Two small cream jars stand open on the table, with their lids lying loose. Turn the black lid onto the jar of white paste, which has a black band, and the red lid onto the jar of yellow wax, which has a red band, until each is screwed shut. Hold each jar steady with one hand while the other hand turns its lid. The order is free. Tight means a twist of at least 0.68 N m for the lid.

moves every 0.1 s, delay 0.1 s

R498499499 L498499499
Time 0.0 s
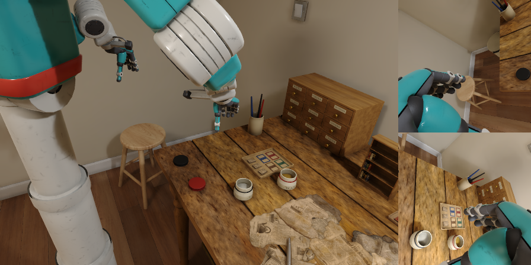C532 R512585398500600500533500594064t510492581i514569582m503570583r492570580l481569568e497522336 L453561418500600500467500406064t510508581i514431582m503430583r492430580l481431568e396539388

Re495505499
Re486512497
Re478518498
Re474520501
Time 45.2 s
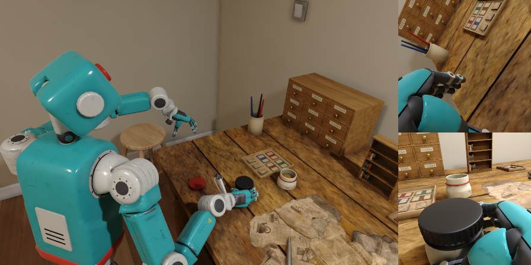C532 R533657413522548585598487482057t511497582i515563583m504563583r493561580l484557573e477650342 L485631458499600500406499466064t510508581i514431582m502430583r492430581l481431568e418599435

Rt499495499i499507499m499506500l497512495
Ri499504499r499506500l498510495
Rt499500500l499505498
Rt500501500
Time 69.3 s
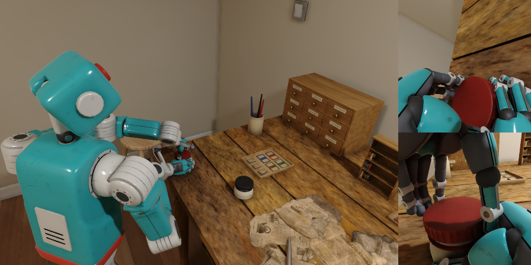C532 R483657450507548587599487500053t511500582i514562583m503563583r492562580l482559571e473654369 L483649449500600500472500404057t510501582i514433583m502436582r492436581l482442572e424609430

Rt498524498 Lt500495500m501500500r500504500l500503500
Lt500495500i499500500m500502500r500501500l500493498
Lt501486500i499505501m500505500
Lt501479498i499510502m500508500
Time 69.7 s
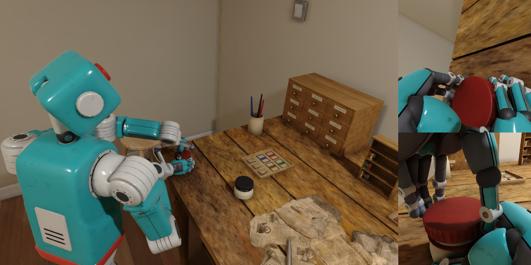C532 R483657450507548587599487500053t511500582i514562583m503563583r492562580l482559571e473654369 L483649449500600500471500404054t510498582i514433583m502436582r492439581l482443573e424609430

Lt501477498i500511502m501509500
L499500499500508500500t502477497m501509500r500501500l500501500
L499500499499526500500l500501500
L498500499499541500500t501477497
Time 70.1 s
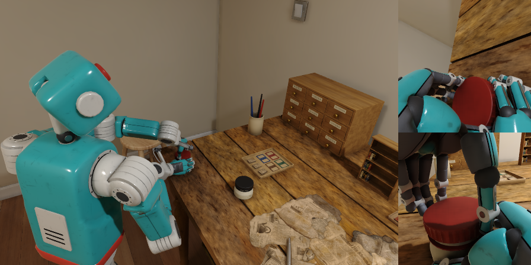C532 R483657450507548587599487500053t511500582i514562583m503563583r492562580l482559571e474654369 L483649449500600500462500407052t511497582i514434583m502437583r492440581l482440571e423609431

L498501499500547500500e477499513
Rt497524497r501496500 L498501499500548500500
L498501499499548500500
L498501499499547500500t498477497i500511502
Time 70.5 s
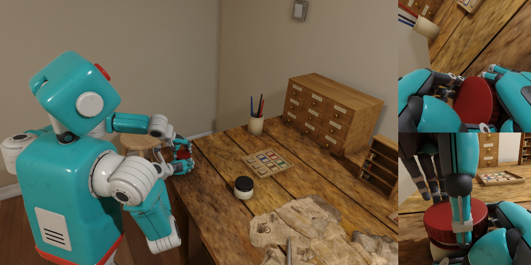C532 R483657450507548587599487499053t511501582i514563583m503563583r492562580l482559571e473654369 L482649449499600500412499452052t512497582i514434583m502437583r492440581l482440571e414608436

R499500500500499500500 L498501499500547500500
L498501498500539500500t498487499i500506501m501505500
L498500498500521500500t500499500i500501500m500501500
L498500498500507500500t501502500i500499500m500498500r500498500l500499500
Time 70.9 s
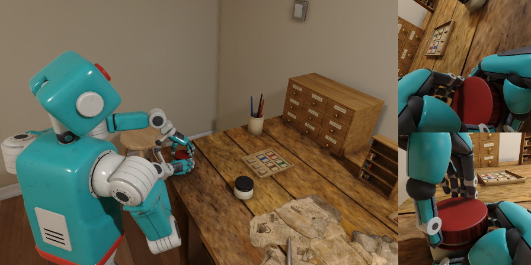C532 R483657450506548587599487500053t511501582i514563583m503563583r492562580l482560571e474654369 L482649449500600500400500508052t511498582i514434583m501437583r492440581l482440571e415611435

Lt501503500m500496500r500495500l500498499
Lt500503500m500496500l500497499
Ll500497499
Li501501500m500499500
hold
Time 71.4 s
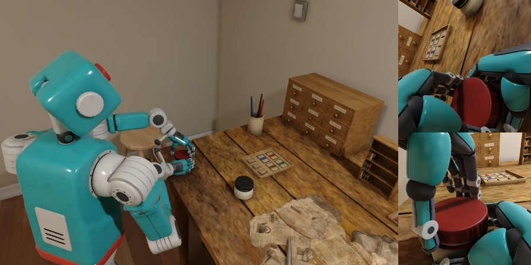C532 R483657450506548587599487500053t511501582i514563583m503564583r492562580l482560571e474654369 L482649449500600500401500511060t512502582i513433583m501433583r492435581l482436570e415611435

L499497498500497500500l500499500
L499491498500492500500
L498488499500481500500t500502500r500498500l500498499
L499492499500465500500t499504500i500498500m501500500l500496498
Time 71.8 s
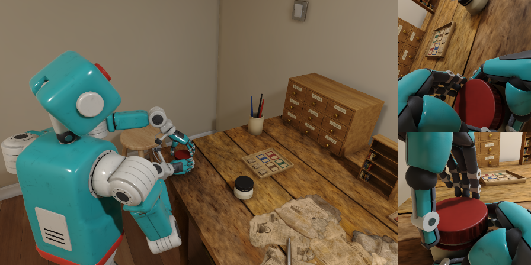C532 R483657450506548587599487500053t511501582i514563583m503564583r492563580l482560571e474654369 L482647449499600500400499502059t512502582i514434583m501433583r492435581l482435570e414610435

L499496499500454500500t499503500i500499500r500498500l500497498
L500498498500449500500e508489498
L500500499501447500500t499500500
L500501499501446499500l500501501e524506487
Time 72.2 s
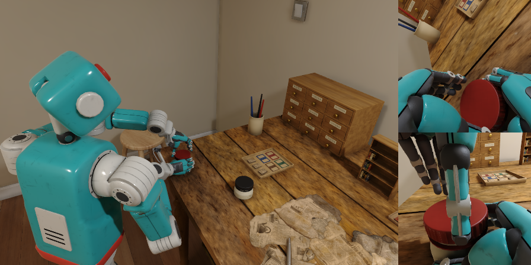C532 R482657450506548587599487500053t511501582i514563583m503564583r492563580l482560571e474654369 L482646449498600500421498439064t511506582i514433583m502433583r492433581l482433568e414605436

L500504499500452499500
L499508499500467499500
L499509499501482500500l499500500
L499506498500493500500l500499500
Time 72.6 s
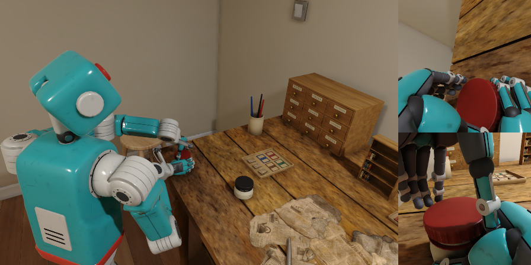C532 R483657450506548588599487500053t510501582i514563583m503564583r492563580l482560571e474654369 L483648449499600500469500405062t509505582i514433583m502433583r492433581l482434569e423608431

Lt500496500i500505500m501505500r500504500l500504502
L498500499
Lt500496500i499500500m500505500r500504500
Lt500496500i499497500m500499500r500504500l500504502
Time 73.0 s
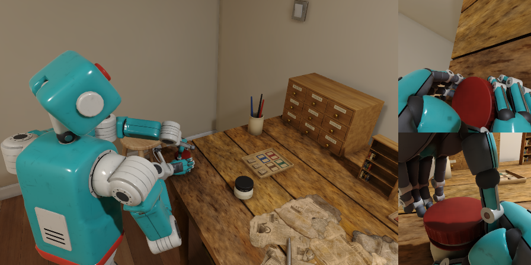C532 R483657450506548587599487500053t510501582i514563583m503564583r492563580l482560571e474654369 L483649449499600500472499404056t510501582i514436583m503436583r492436581l482437570e424609430

Lt500495500m500499500r500504500l500504501
Lr500504500l500505501
Lt500498500r500504500l500506500
Lt500493500i500505501m500502500r500500499l500496499
Lt501484499i500510502m500505500r500501500
Lt501477497i500512502m500507500
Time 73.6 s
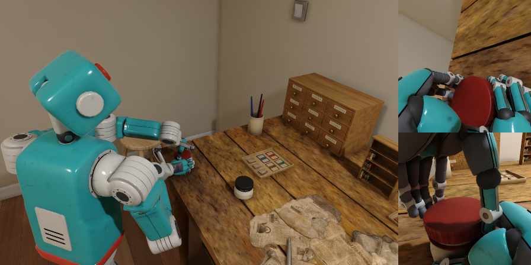C532 R483657450506548587599487500053t510501582i514563583m503564583r492563580l482560571e474654369 L483649449499600500472499404055t510498582i514433583m503435583r492440580l482443572e424609430

L499499500500507500500r500503500
L498499500500525500500t501477497i499512501m500509500r500504500l500502501
L498500499500540500500r501504500
L498500499500546499500r501504500e478500513
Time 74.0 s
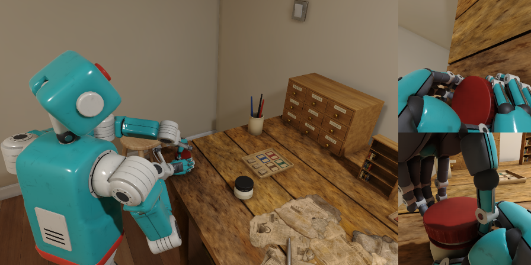C532 R483657450506548587599487500053t511501582i514563583m503564583r492563580l482559571e474654369 L483649449499600499457499410051t511496582i514435583m502436583r491440580l482438571e421609432

L498500499499547499500t498477496m502508500r501504500
L498500499500547500500
L498500499500547500500
L499500499500547500500t496477496i501511501
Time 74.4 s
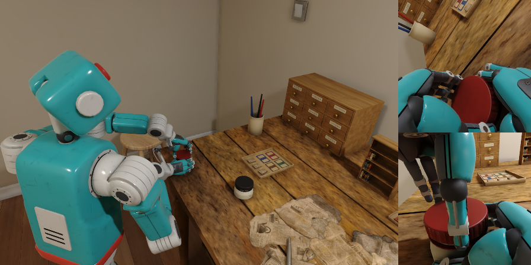C532 R483657450506548587599487500053t511501582i514563583m503564583r492563580l482559571e474654369 L482650449499600499409499458051t512496582i513435583m501436583r491441580l482440572e413609436

Rt497523498i500486501l501500500 L499499498500540500500
L499499497500523499500
hold
hold
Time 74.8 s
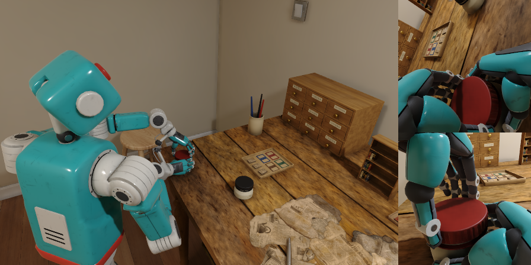C532 R483657450506548588599487500053t511501582i514563583m503564583r492563580l483560571e474654368 L482650449500600499400500509051t510497582i513436583m502436583r491441580l482440572e415611435

hold
Rt498532494i500480500m500491500r500494501l499500501 Lt498486499i500506501m501505500r501502500
Rt501546483i500471497m500486499r500492501 Lt500498500i500501500m500501500r500501500
Rt502548481i500470496m500485498 Lt500502500i500498500m500498500r500498500l500498499
Rt502548480m500485498 Lt500503500i500496500m500496500r500496500l500496499
L498500498t500508499i501496499m501494500r500493500l500494497
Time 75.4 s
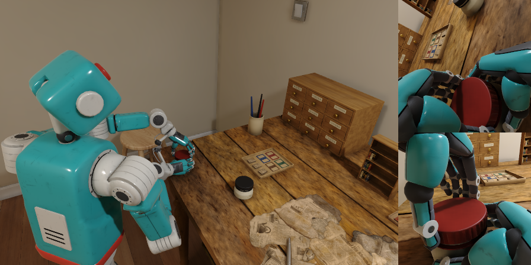C532 R483657450506548588599487500051t511502582i514562583m503563583r492562581l482560572e474654368 L482650449500600499401500510055t510499582i513435583m501435583r491440580l482440572e415611435

Lt500509499i501496499r500493500l500494497
Lt500505500m501500500
Li500499500
L498497499500498500500t500498501
L498491499500493500500i500503501
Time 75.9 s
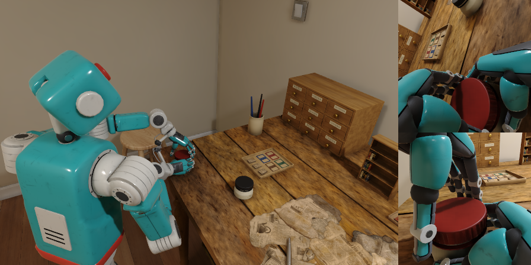C532 R483657450506548588599487500051t510502582i515562583m503563583r492563581l482559572e474654369 L482650449500600499401500511064t510507581i514430582m503432583r491432580l482433568e415611435

L499488499501483500500
L499491499501467501500
L499496499500454501500e498486503
L500498498500449499500e507488499
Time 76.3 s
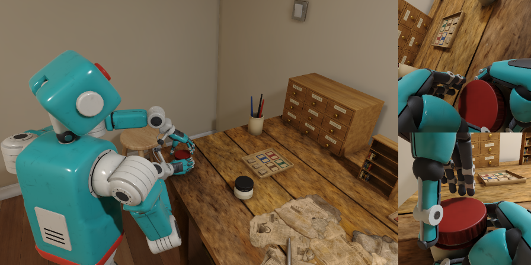C532 R483657450506548588599487500051t510502582i515562583m503563583r492563581l482559572e474654369 L482646449499600500401499484064t510506582i514432583m503432583r491432580l482433568e413608436

L500499499501447499500
L500501499500446499500e522506488
L500504499500451499500
L499507499500466499500
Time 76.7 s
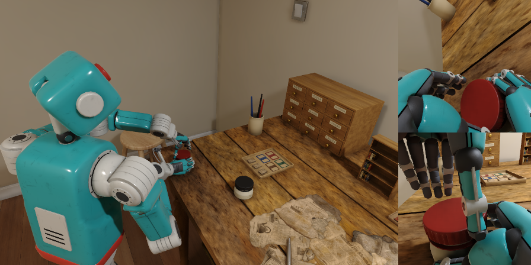C532 R483657450506548588599487500051t510502582i515562583m503563583r492563581l482559572e474654369 L482646449499600500441499419064t510506582i514433583m503432583r491432580l482433568e418606434

L499509498500481500500
L498507499500492500500
L498503499t500496500i500505500m500505500r501505500l500502501
Li500501500
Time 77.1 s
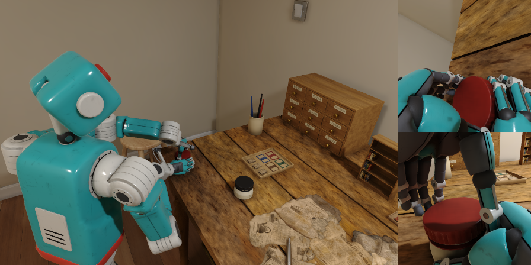C532 R483657450506548588599487500051t510502582i515562583m503563583r492562581l482559572e474654369 L483650449499600500472499404063t510505582i514432583m503432583r491432580l482433568e424609430

Lt500496500m500505500r500505500l500501501
Rt504548480i498470495 Lt500496500m500499500r500505500l500508503
Lt500496500m500499500r500505500l500511503
Lt500496500r500505500l500502501
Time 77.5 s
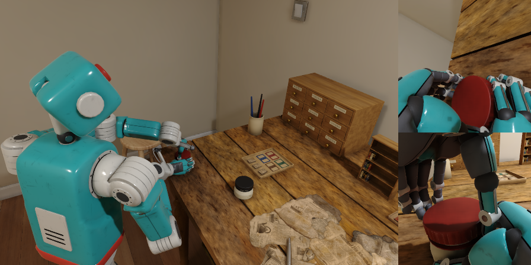C532 R483657450506548588599487500051t510502582i514562583m503563583r492562581l482559572e474654369 L483650449499600500472500404056t510500582i514433583m503435583r492438580l482436570e424609430

Lt500498500r500501500l500506500
Lt501486500i500509502m500504500r500501500l500496499
Lt502467494i499519502m500510500r500503500
Lt505453481i499529499m500515499r500506500
L499499499500503500500t505453480r500507500
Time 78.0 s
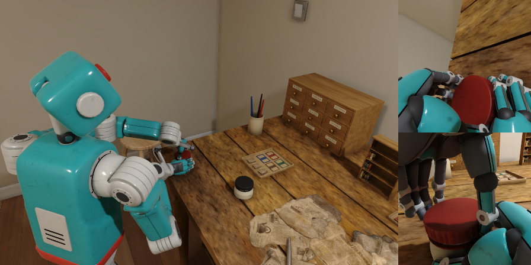C532 R483657450506548588599487500051t511502582i513562583m503563583r492562581l482559572e474654369 L483650449499600500472499404051t510496583i514436583m502436583r492440580l481439571e424609430

L499500500500513500500t505454479i499528498m501515499r501508500l500501500
L499501500500522500500m501515498r501507500
L498501499500526499500r501505500
L499501499500527499500t502454478r501501500
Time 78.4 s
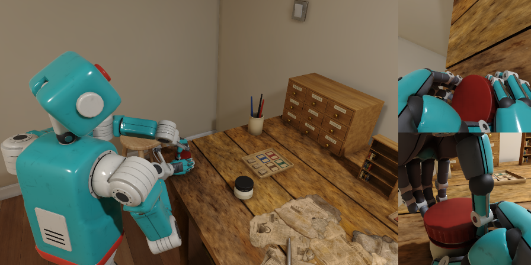C532 R483657450506548587599487500051t512502582i513562583m503563583r492562581l482559572e474654369 L482650449499600500451499413049t513496583i512436583m501437583r491442581l481440571e421609432

Rt501547480r501493500 L499501498500528500500
L499501498500528500500t500454479i501529498r501504500
L499500499500527500500t501455480r501508499e491499504
L499500499500527500500
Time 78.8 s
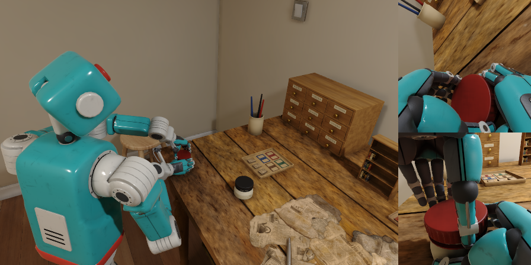C532 R483657450507548588599487500051t511502582i513563582m503563583r492562581l482559572e474654369 L482650449499600500421499438049t512495582i512435583m501437583r491441580l481440571e415609435

L499501498500528500500t500455480r501506500
L499500498499528500500t500455479i501529498m503515499r502501500
L499500498499527500500
L499501498500527499500
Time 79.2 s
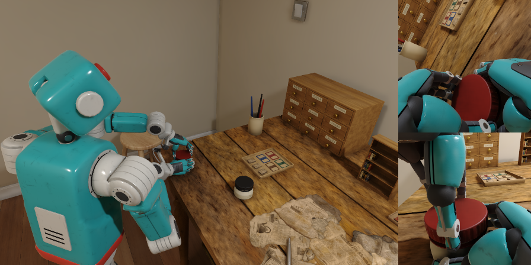C532 R483657450507548587599487499051t512502582i512563582m502563583r492562581l482559572e473654369 L482650450499600500404499474049t514494583i512435583m500437583r491442580l481440571e413609436

Rt500547481m501484499 L499501497500528500500t496456479r501504500
L499500497500525500500
L499500496500516500500t491456479i504531497m504515498r501501500
R500499499500500500500 L499499498500493500500r501498500
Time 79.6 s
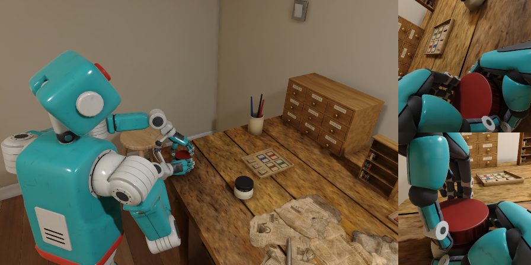C532 R483657450508548587599487498051t513503582i512562582m502563582r492562581l482559572e473654369 L482650450500600500400500507048t520494582i510435582m500438583r491443580l481440571e415611435

Rt498547480r500493500
L498500498i503530498r501501500
Li502530498r501507500
hold
L498500498500505500500r501504500
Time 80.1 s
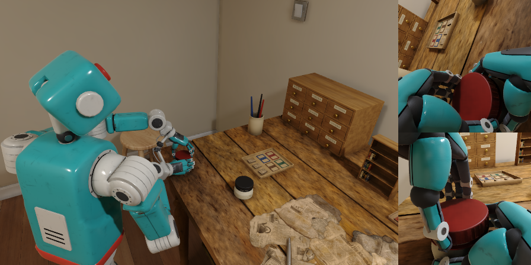C532 R483657450509548587599487497051t512502582i512562582m502563583r491562580l482559572e473654369 L482650450499600500400499497049t517494582i513435583m502437583r492442580l481440571e414611435

L498500498500512500500m503516498r501501500
L499500498500514500500
hold
Lr501504500
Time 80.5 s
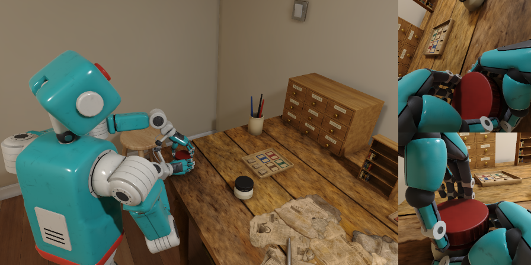C532 R483657450510548587599487496051t512502582i512562582m502563583r491561580l482559572e473654369 L482650450499600500400499508049t518494582i513435582m502437583r492442580l481440571e415611435

Lr501503500
Rt498547480i502470496m503484499r501492500 Lr501502500
Rt495542485i503474498m503486499r501493500 L498499498501498500500t489460485i503525500m503513499r501500500
Rt494538489i502477499m503487500r501494500 L498499498501489500500t487465488i504522500m504511499
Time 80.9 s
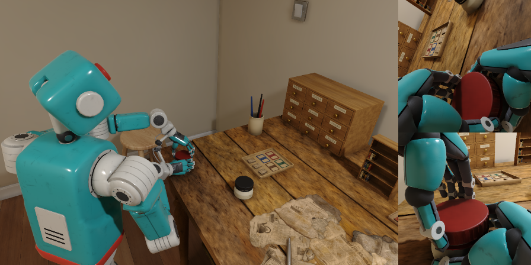C532 R483657449510548587599487496051t512502582i513562582m502563583r491561580l482559572e473654369 L482650450499600500400499508049t518494582i513435583m503437583r493443580l481440571e416611434

Rt492534491i501480500m502489500 L498500497500487500500t493477496i501513501m502506500
Rt492532492i500482500m502490500r501495500 L498500497500493499500t500498500i499501500m499501500r500501500
Rt492530493 Lt503501500i498498500m499499500r500499500l500498500
Rt493529494i501483500m501491500 Lt502503500i499496500m499496500r500497500
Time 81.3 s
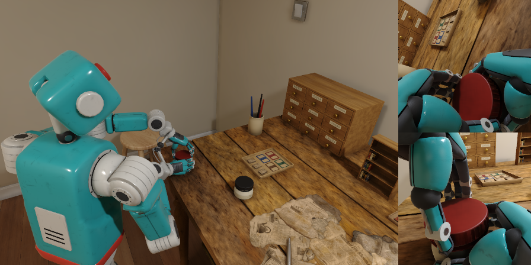C532 R483657450509548587599487497052t509501582i514562583m504564583r493562580l482559572e473654369 L482650450500600500400500493052t518497582i513434582m503436582r493442580l481440571e413611436

Rt494527495i500484500 Lt499508499i500496499m500494500r500491500l500493497
Rt496527495i499485500r499494501 Lt494510499r499492500l500494497
Rt497526496 Lt492508499i501499500m501500500
Rm500492500r499494501 Lt493503500i501501501m500502500
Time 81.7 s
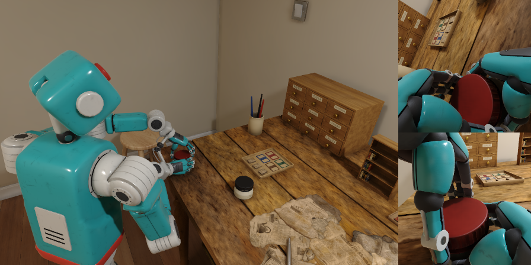C532 R483656450508548588599487498052t507501582i516562583m505564583r493563580l482559572e473654369 L482650450500600500400500494064t516506582i513430582m502430583r493433581l481434569e413611436

Rt498525496i499486500r499495501 L499495499t496501500i501501501m500499500r500497500l500498499
L498485499500500501500m500498500r500497500
Rt499525497m499492500r499496500 L498474499
Rt499525497 L499464499
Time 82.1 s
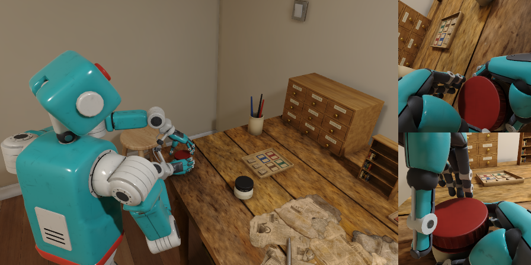C532 R483656450508548588599487498052t508501582i515562583m505564583r493563581l482559572e473654369 L482646450499600500400499494064t510508581i514431582m503430583r492430581l481432568e413610436

Rt500525497 L499458501
L500457507
R499496499 L501463514e513477494
R499486499 L501475519e518480491
